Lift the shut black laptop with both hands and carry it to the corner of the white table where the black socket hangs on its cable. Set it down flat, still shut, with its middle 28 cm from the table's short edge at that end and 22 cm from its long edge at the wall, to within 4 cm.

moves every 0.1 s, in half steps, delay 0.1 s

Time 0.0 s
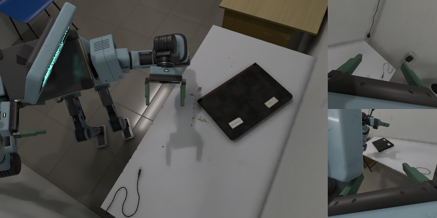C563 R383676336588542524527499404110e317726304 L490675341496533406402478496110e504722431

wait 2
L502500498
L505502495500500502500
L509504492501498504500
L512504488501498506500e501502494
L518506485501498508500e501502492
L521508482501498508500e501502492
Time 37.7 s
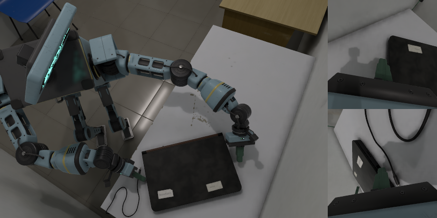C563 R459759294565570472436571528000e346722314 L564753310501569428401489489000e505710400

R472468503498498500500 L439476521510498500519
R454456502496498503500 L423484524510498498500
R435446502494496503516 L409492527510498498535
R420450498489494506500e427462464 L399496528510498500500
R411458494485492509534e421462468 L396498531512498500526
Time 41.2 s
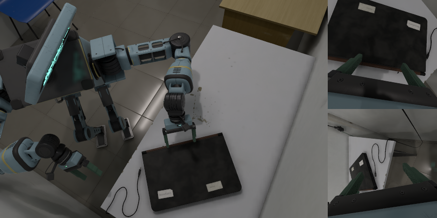C563 R411736294558572461422562498110e303708300 L502746329507585448402497481110e505707434

R511500502
R521502504
R534504506
R542504509
R548502510
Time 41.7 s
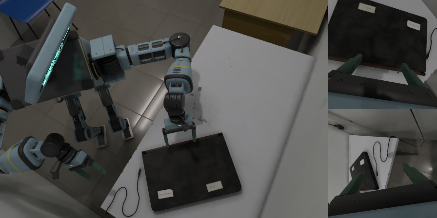C563 R416736295558572461422562498110e308708300 L502746329507585448402497481110e505707434

R548502510
R542502509
R534502506e534494506
R525502504e521492504
R517500503 L500500500
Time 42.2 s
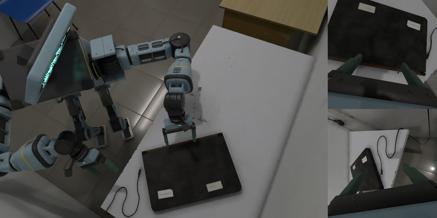C563 R427737297558572461422562498110e320708302 L502746329507585448402497481110e505707434

R508500501
R502500502
hold
hold
L477500506504500499500
L452500515508498499500
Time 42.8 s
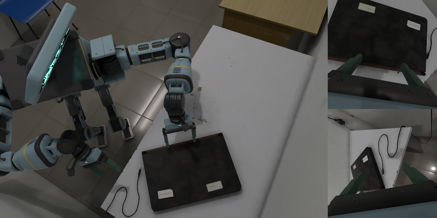C563 R429737297558572461422562498110e322708302 L502746329507585448402497481110e505707434

L425502522512498500500
L409510527514498499500
L421528524512498500500
L447546520508500501500
L472550515506500499500
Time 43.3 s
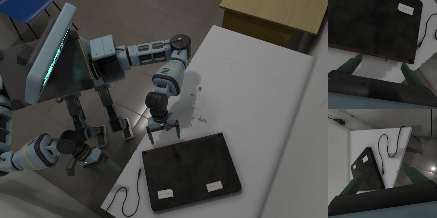C563 R429737297558572461422562498110e322708302 L483748335509590457402499479110e506706430

L489538508502500500500
L496520503
L500508502
hold
L500500500
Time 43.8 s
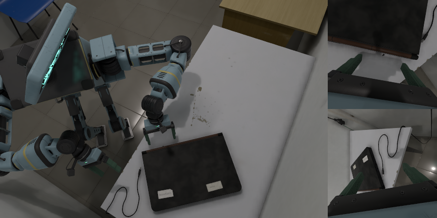C563 R429737297558572461422562498110e322708302 L479757337509591459402500479110e506707430

L500500498
L505508495
L513518492
L512520486
L507516482
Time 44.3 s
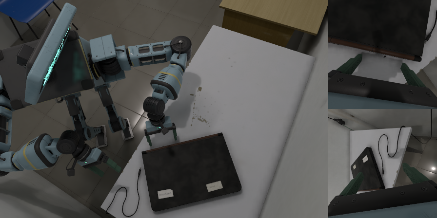C563 R429737297558572461422562498110e322708302 L481759335509591459402500479110e506707429

L503508481
L503502481
L505500481500498500500
L506498477
L508496468498496498500
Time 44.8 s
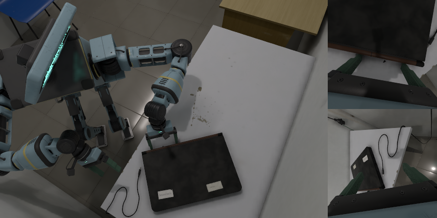C563 R429737298558571461422562498110e322708302 L481761332509591460402500478110e507708425

L509496460496494499500
L511496449496490499500e503492461
L512496443496488499500
L511494437496488499500
L509494439495486497500
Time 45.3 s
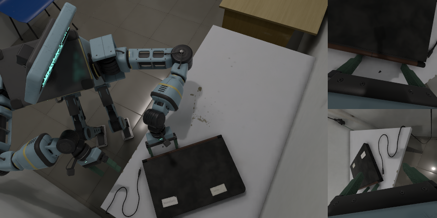C563 R429737298558571461422562498110e322707303 L482762323512592462405500470110e507707416

L511494435493482495500
L512494433493480497500
L512494433496480499500
L514494432495478497500
L516494432495476497500e485492442
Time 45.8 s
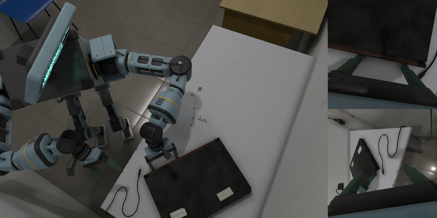C563 R429737298558572461422562498110e322708302 L483762309518592465411500455110e505707400

L519494436495476497500
L523494435496476499500
L525496438496476499500
L525496447496478499500
L524496455496482499500
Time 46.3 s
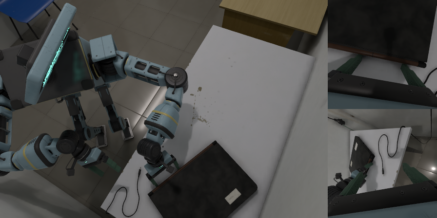C563 R429737298558571461422562498110e322708302 L486762294526591468422501437110e499706383

L522496464496484499500
L519496472496488499500
L518496485498492498500
hold
hold
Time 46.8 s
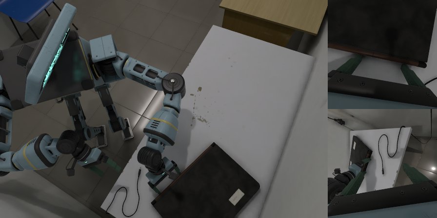C563 R429737297558572461422562498110e322708302 L487762289528591470426501433110e497707378

hold
L507496503
L500494510
L489492520
L478490526498498498500
L481472532493502497500
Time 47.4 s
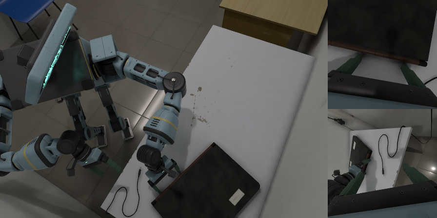C563 R429737297558572461422562498110e322708302 L486761291529591470427500432110e498706380

L491454540491508494500e521482549
L499442553488512490500e524476563
L504438564486514488500
L509444574484514489500
L514450577486512490500
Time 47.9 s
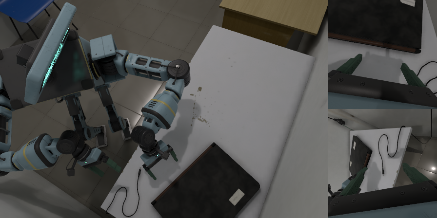C563 R429737297558572461422562498110e322707303 L484748304532585458422499438110e503702394

L513456573486512490500
L511462563488512490500
L509470551490510492500
L507476541493506495500
L506482531495504497500
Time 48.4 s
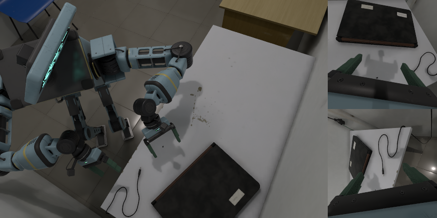C563 R429737298558572461422562498110e322707303 L487737322535576444415500447110e507704419

L504486522495504497500
L502492512
hold
hold
hold
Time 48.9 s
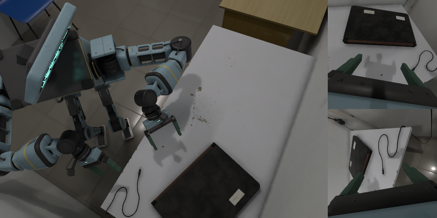C563 R429737297558572461422562498110e322707303 L488734327535573441414500449110e506704427

hold
hold
hold
hold
hold
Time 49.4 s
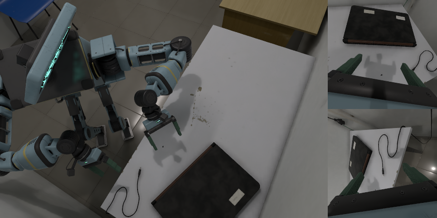C563 R429737297558572461422562498110e322707303 L488734327535573441414500449110e506704426

hold
hold
hold
hold
hold
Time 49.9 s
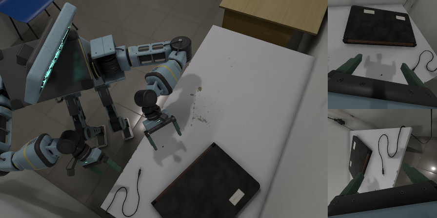C563 R429737297558572461422562498110e322707303 L488734327535573441414500449110e506704426

done
